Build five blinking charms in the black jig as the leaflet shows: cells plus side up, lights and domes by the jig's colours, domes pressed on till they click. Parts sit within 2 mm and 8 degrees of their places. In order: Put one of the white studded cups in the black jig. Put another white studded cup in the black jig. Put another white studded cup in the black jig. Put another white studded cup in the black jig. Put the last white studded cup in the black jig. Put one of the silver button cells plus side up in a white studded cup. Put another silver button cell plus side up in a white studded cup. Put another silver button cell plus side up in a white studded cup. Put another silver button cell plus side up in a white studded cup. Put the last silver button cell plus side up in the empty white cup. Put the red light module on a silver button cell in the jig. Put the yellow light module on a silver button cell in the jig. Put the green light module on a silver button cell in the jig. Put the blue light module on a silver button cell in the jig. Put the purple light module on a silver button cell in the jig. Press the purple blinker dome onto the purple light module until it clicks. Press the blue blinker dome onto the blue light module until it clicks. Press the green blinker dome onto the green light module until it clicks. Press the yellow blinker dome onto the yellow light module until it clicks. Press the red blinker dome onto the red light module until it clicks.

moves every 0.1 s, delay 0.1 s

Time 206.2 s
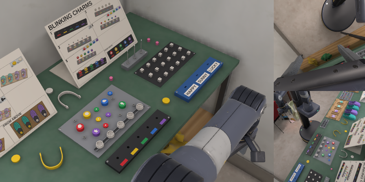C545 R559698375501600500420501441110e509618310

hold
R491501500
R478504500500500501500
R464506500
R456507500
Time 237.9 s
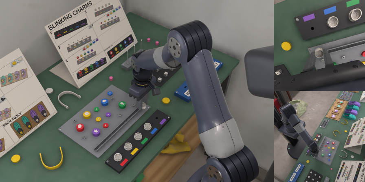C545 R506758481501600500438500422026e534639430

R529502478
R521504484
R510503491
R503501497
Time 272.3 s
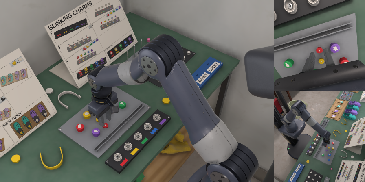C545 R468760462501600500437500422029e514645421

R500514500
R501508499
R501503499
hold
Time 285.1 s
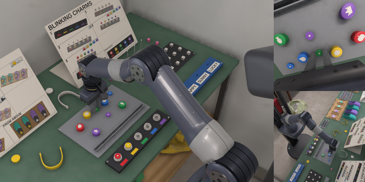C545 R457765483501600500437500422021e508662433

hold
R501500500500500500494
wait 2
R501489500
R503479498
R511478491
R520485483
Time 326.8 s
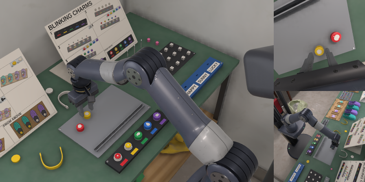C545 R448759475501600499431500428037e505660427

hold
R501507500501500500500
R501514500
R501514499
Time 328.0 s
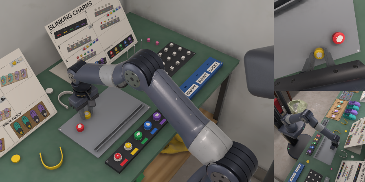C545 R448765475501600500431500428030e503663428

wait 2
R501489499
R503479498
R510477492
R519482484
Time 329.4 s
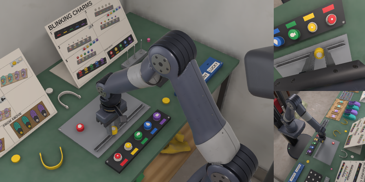C545 R478756447501600499433500426030e521635413

R531503472
R521507481
R510505491
R503501497
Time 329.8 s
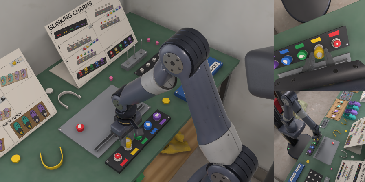C545 R490758436500600500433500426030e527630407

hold
R501500500500499500500
hold
hold
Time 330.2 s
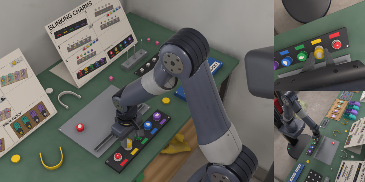C545 R490758436501600499434500425030e527630407

R500500501496500495500
R499501501491500490500
R499502501489500488500
R500502501490500488500
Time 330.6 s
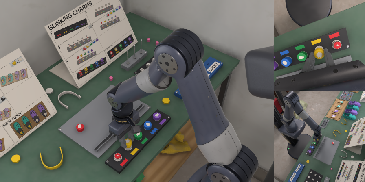C545 R490759436510599491434500425030e524632409

R500503501494500493500
R501504500498500498500
R502502499
R502500498501500501500
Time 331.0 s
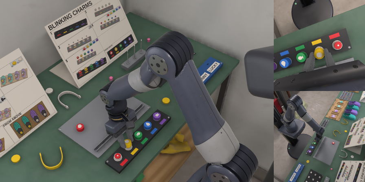C545 R490760436519597483434500425030e519637413

R502500498505500505500
R502501499509500510500
R502501499510500512500
R502501499509500511500
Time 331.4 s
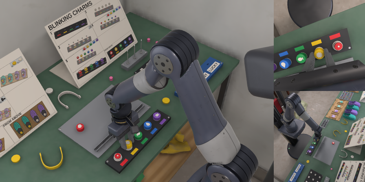C545 R490761436509599492434500425030e522634411

R501501500506500507500
R500501501
hold
hold
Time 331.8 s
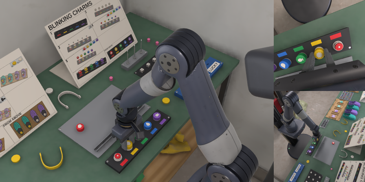C545 R490761436501600499434500425030e525631408

hold
R500502500
R500505500
R500508499
R501509499
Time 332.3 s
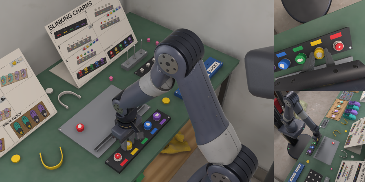C545 R490762436501600499434500425030e524632409

R501510499
hold
hold
hold
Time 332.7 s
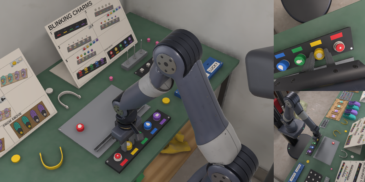C545 R490764436501600499434500425030e523632410

R501503499
R501500499500500500510
R501500499500500500508
hold
hold
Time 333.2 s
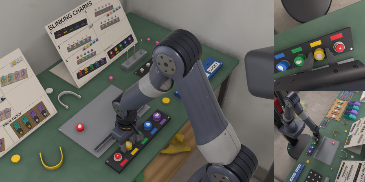C545 R490764436501600499434500425038e523633409

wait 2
R501489501
R499481501
R489482505500504501500
R478489511500507500500
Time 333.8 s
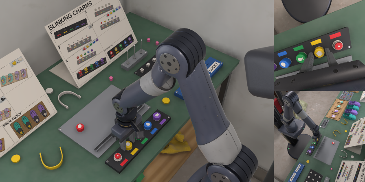C545 R490760436501600499434500425038e526630408

R468495516500509500500
R461499519500511500500
R458500520500512500500
R458500520500512501500
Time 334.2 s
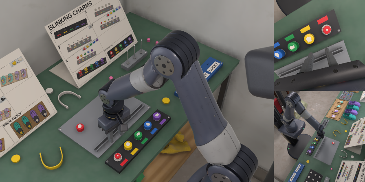C545 R476757442501600499424500435038e520634410

R459499520500512501500
R458499521501511500500
R458500521501511500500
R460501519500511501500
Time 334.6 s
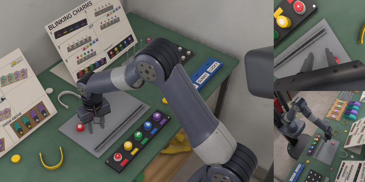C545 R458756452501600499414500450038e511644415

R469505515500510501500
R480509510500508501500
R490506505
R498501502
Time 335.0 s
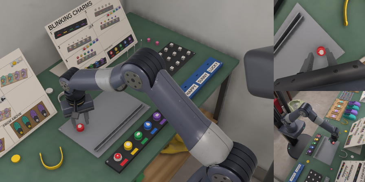C545 R444759458500600499407500463038e503654419

hold
hold
R501507500
R501514500
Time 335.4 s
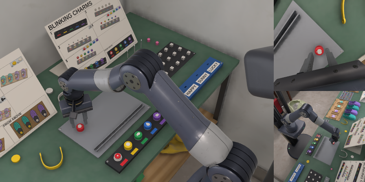C545 R443759459500600499407500464038e502655419

R501513500
R501508500
hold
hold
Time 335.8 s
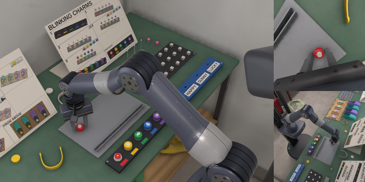C545 R443764459500600499407500464038e501658420

R501499500500500500483
hold
hold
hold
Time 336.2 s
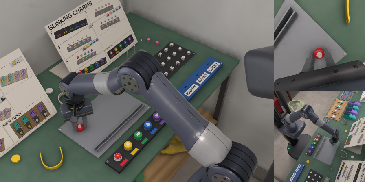C545 R443765459500600499407500464030e501658420

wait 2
R501489499
R502479499500498500500
R507477494500486500500
R514483488500472500500
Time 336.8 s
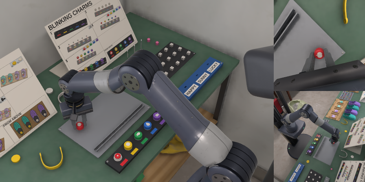C545 R443760459500600499407500463029e502656419

R521489481500461500500
R527495476500455500500
R530499473500453500500
R530500473500453500500
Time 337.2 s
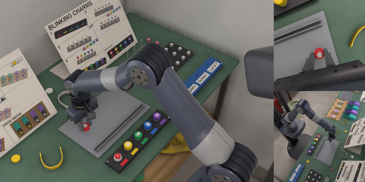C545 R452756451500600500440500420029e508646414

R531499473500452500500
R531499474500452500500
R530499474500453499500
R529499473500453499500
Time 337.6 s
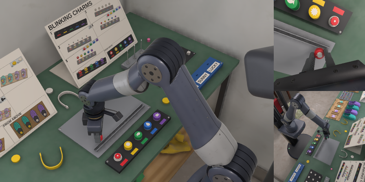C545 R464756439500600501508501400029e515637408

R529500474500453500500
R529501475499453500500
R523503480499460500500
R516506487500470500500
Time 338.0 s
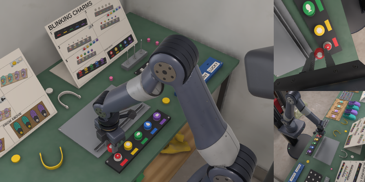C545 R477756428500600501572501431029e521631402

R509505493500483499500
hold
R501500500500499500500
hold
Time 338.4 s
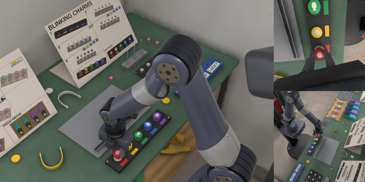C545 R481758424501600501589500454029e522630400

hold
R500501500
R500504500
R500505500
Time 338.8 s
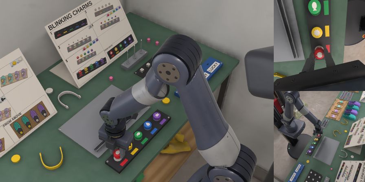C545 R481758424501600501589500454029e522630400

R501504500
R501503500
R501503500
R501502500
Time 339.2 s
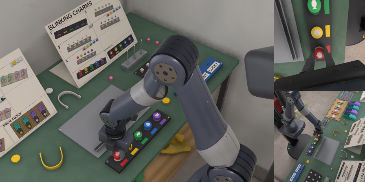C545 R481761424501600501589500454029e520631401

hold
hold
R500502500
R500504500
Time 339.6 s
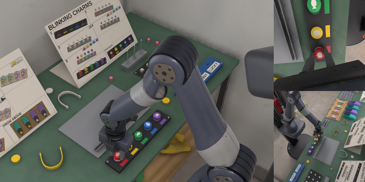C545 R481761424501600501589500454029e520631401

R500508500
R501509500
R501510500
hold
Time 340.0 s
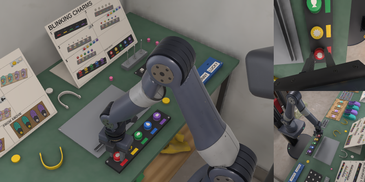C545 R481763424500600501589500454030e519632402

hold
hold
R501502500
R501500500500500500510
R501500500500500500509
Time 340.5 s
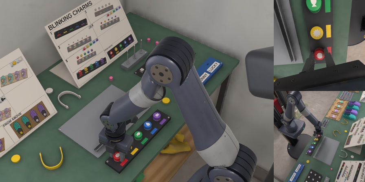C545 R481764424501600501589500454029e518633402

hold
hold
hold
hold
R501490500
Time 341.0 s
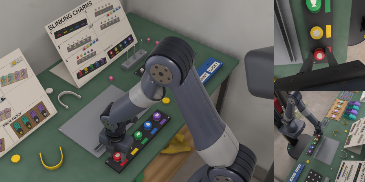C545 R481764424501600501589500454038e518633402

R501480500500500500540
R502475500500500500540
R503474500500500500540
R505469501500500500540
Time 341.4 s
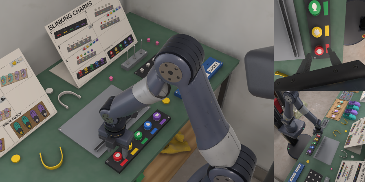C545 R481755424501600502589500454054e523629400

R507465501
R509463501
R511466501
R515479501
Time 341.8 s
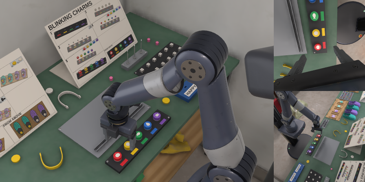C545 R484740424500600502589500454089e534623394

R517493502
R511499502
R504500501
hold
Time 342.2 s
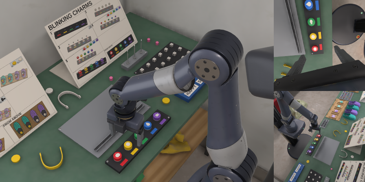C545 R489737425501600502589500454090e541620391

hold
hold
hold
hold
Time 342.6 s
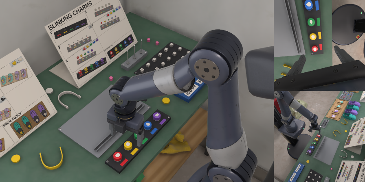C545 R490737425501600502589500454090e541620391

hold
hold
hold
hold
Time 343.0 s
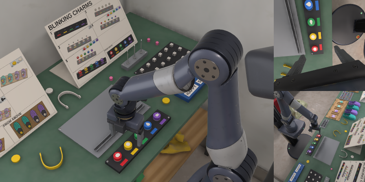C545 R489737425501600502589500454090e541620391

done
